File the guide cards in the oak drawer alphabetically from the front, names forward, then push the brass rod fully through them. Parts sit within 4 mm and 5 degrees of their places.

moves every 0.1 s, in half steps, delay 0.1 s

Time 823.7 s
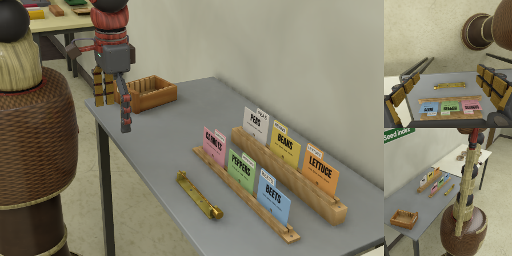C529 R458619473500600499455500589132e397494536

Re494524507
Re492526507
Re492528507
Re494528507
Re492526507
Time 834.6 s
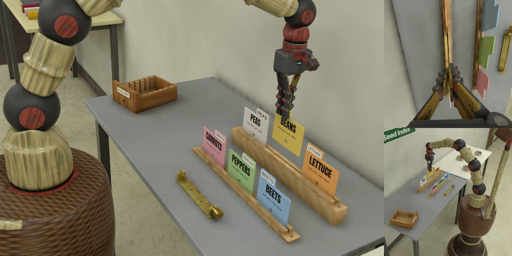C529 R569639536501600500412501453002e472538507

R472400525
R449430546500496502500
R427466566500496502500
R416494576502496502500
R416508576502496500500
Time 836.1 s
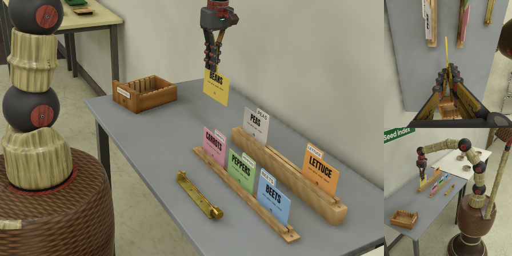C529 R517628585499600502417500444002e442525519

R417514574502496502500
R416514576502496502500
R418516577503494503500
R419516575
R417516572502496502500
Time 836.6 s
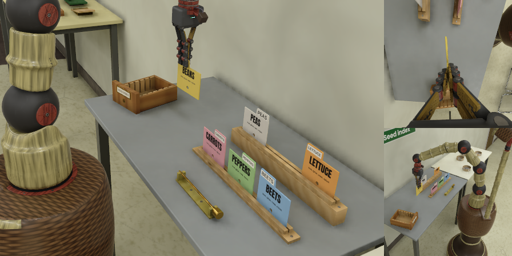C529 R495632605498600503419500441002e436526526

R419514575502496502500
R419514575504494501500
R421516575
R419516573503496503500
R421514573502496502500
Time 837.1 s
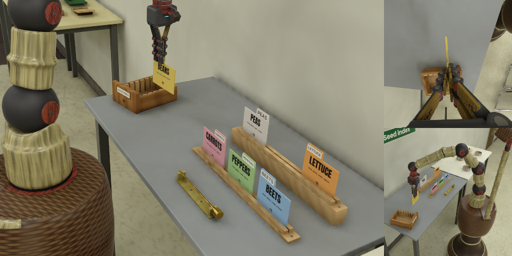C529 R474637625498600504422500438002e431529536

R421516573502494502500
R421518573
R427520566503496503500
R437520558503496503500
R457516540
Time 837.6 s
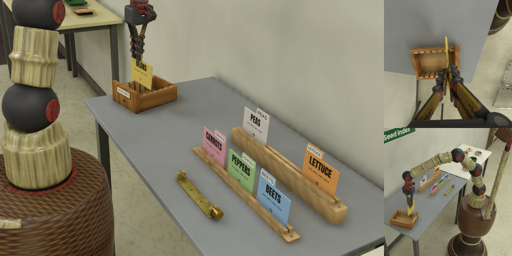C529 R453642645496600504424500435002e425535549

R475512521
R491506506
hold
hold
hold
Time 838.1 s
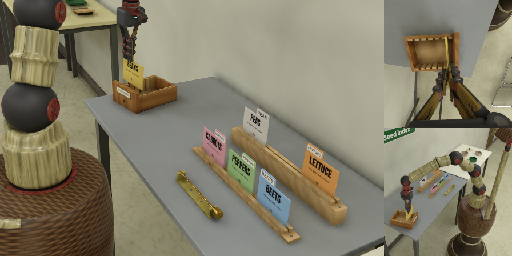C529 R446646652495600505425500434002e424538553

hold
R503496497
R505496495
hold
hold
hold
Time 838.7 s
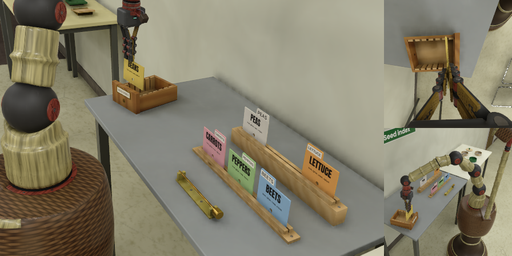C529 R446646651495600505425500434002e424538553

R497502497500500498500
R495506497
R495508495501500496500
R495508495
R497510493
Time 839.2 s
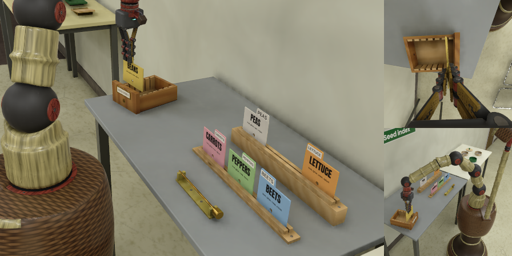C529 R445648651497600505425501434002e423538553

R501512496
R502512498
R502512498
R503510495
R504510493
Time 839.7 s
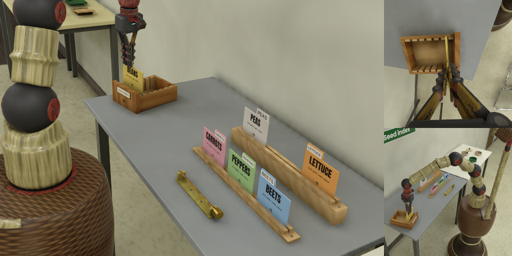C529 R445652651497600505425501434002e423539554

R501512496498500498500
R498518500497500495500
R493530505493500492500
R493540505493500492500
R495542503
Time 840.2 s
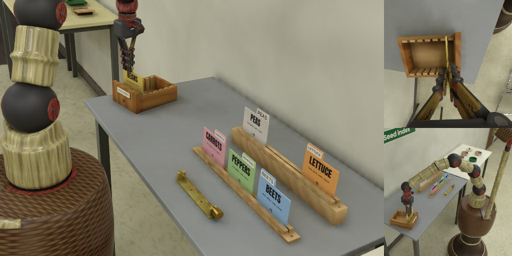C529 R444658652501600502425502434002e422542558

R498534500
R501520496500500500500
R501512494
hold
hold
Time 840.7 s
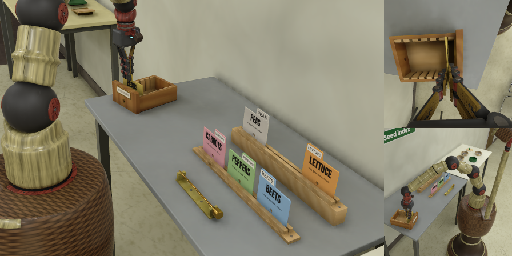C529 R444665652502600500425502434002e422546562

R500498498
hold
R500498498500500500510
R500498498500500500506
hold
hold
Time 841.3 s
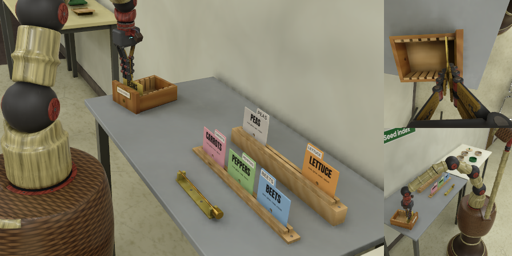C529 R444665652503600500425502434002e422546562

hold
hold
hold
hold
hold
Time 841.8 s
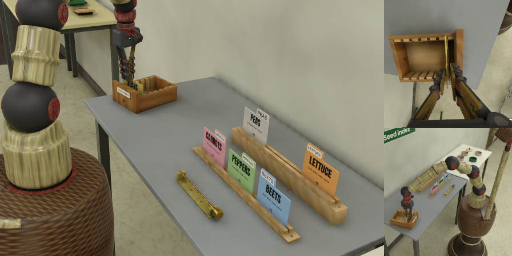C529 R444666652502600500425502434012e422546562

R501484496
R501468494
R510448480502502500500
R525440460
R543450433500502500500
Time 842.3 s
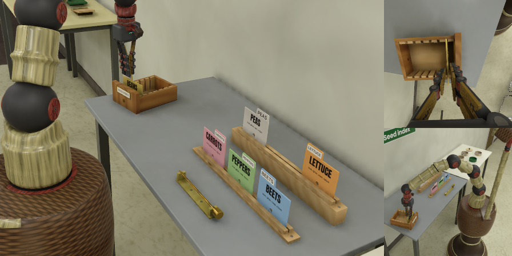C529 R445659650502600501425502434012e422543559

R555470414500504502510
R562486403
R564490401498504500500
R562494401498504500500
R562494401498504500500
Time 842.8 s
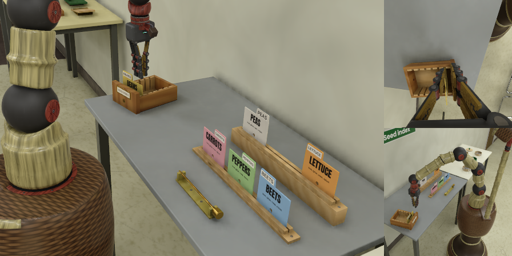C529 R460653627502600501423502437016e426533543

R564494403498504500500
R564496401498504500500
R564498401498504500500
R564496401498504500500
R562496401498504500500
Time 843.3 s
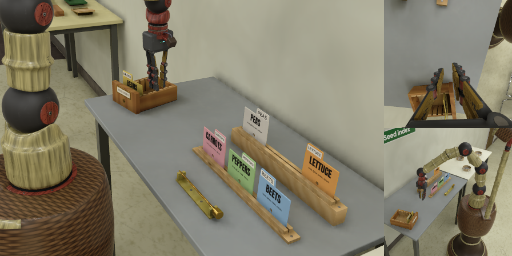C529 R477653602501600501420502439022e429527528

R562496401498504500500
R562498403498504500500
R564498403498504500500
R564496403498504500500
R564498403498504500500
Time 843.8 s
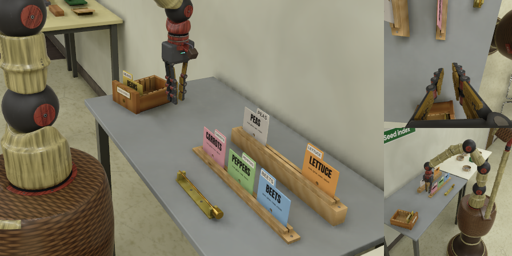C529 R493653577501600501418501442022e432524516

R564496403498504498500
R562496401498504498500
R562496401498504500500
R562498403498504500500
R564498403498504500500
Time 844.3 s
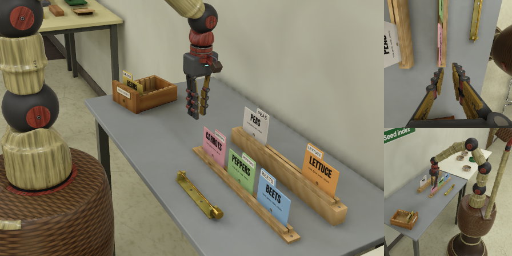C529 R510653552500600501416501445022e436523507

R562498403498504500500
R562498403498504500500
R564496403498504498500
R564496403498504498500
R562496403498504500500
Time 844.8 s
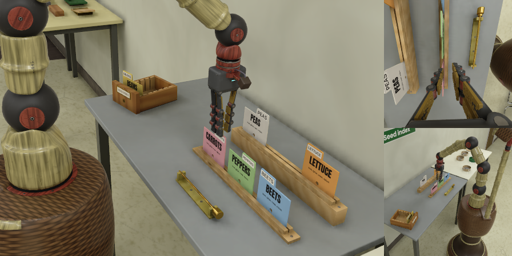C529 R526653527500600501414501448022e443525501

R562496403498504500500
R562498403498504500500
R564500403498504498500
R561500405498504498500
R558502410
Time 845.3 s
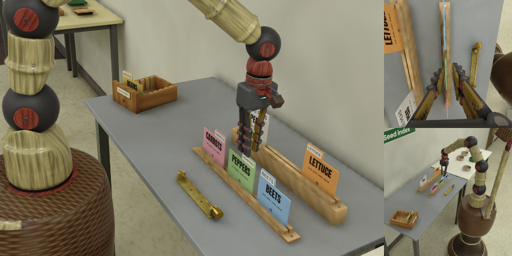C529 R543653501500600501413500451022e454528493

R552504421498502500500
R537506442
R522508466496502499500
R507504485
R501498496498500498500
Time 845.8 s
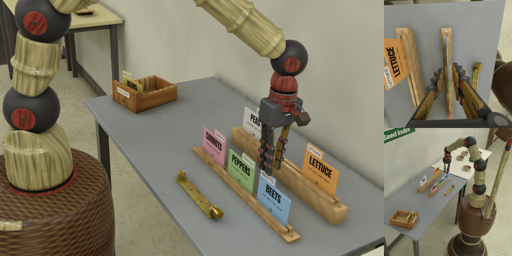C529 R553655486499600500412499453022e463533487

hold
hold
hold
hold
R496498501
R494496501
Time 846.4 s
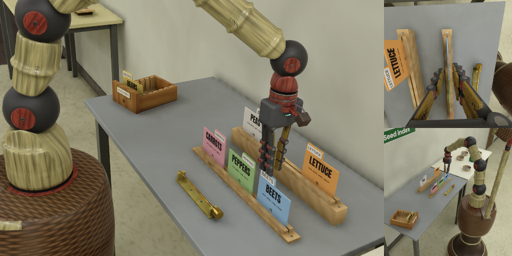C529 R553655486500600500412500453022e463533487

R494496501
hold
hold
hold
R498506500
R498516498
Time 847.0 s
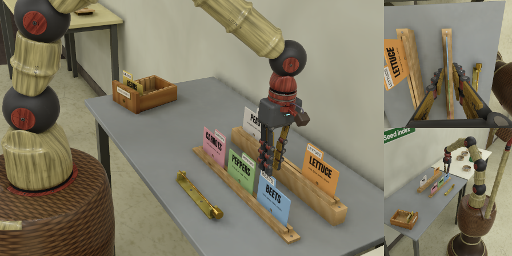C529 R553655486500600500412500453022e463533487

R498532498
R498540498500502498478
R496536499
R496520499
R496508499
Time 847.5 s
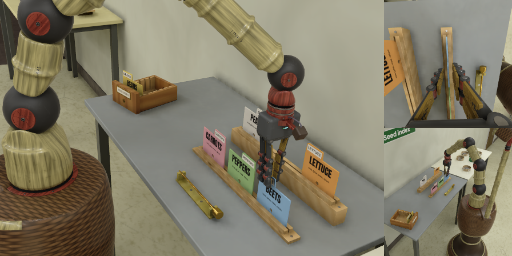C529 R553664486500600500411500454020e466536487

hold
hold
hold
hold
hold
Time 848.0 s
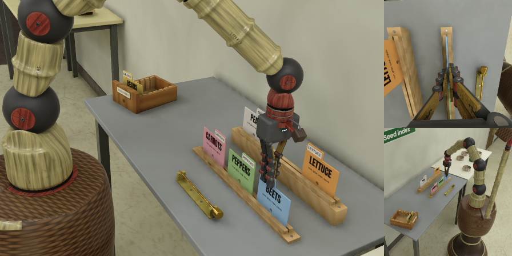C529 R553665486501600500411500454003e467536487

R496484499
R496466499
R498438500
R498414500
R500394500
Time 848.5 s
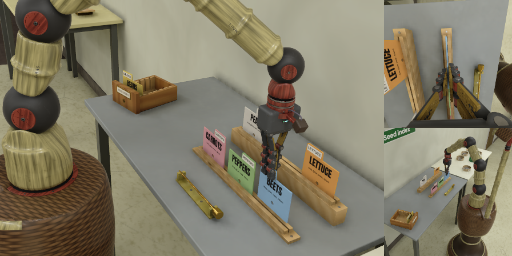C529 R553657486501600500411501454002e464534487

R498388502
R491388512500498500500
R482396529
R466422554500496502500
R451452577502496502500
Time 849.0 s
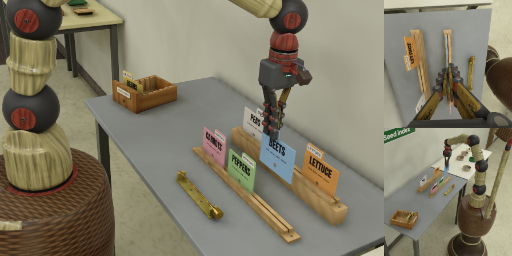C529 R550630490501600500412501453002e453525488

R442480592502496502500
R438494597502496500500
R436502597
R439502595504496501500
R439502595
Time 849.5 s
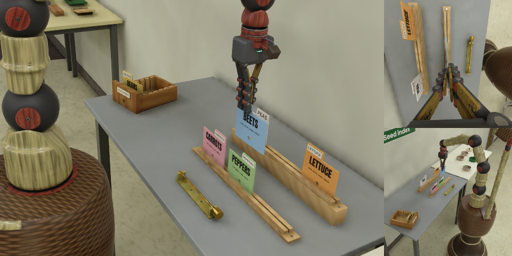C529 R536627514501600500413501450002e440521494

R439504595503496503500
R439504595
R438502597502496500500
R438502597502496500500
R437502595504496501500
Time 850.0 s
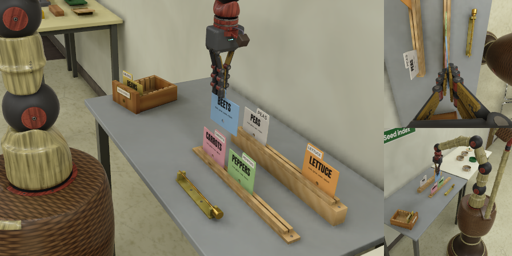C529 R520628540501600501415501447002e432519499

R439502595504496501500
R439502595504496501500
R438502597502496502500
R438502597502496502500
R440502598504496501500
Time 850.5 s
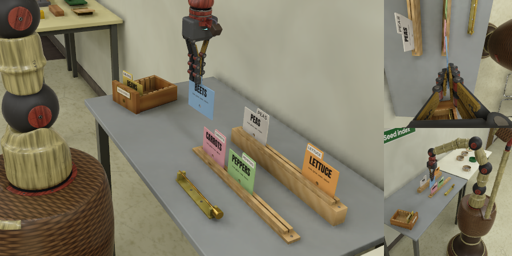C529 R505629565500600502417501444002e428519504

R441502596504496501500
R441502596
R440502598504496501500
R440504598
R441502596503496503500
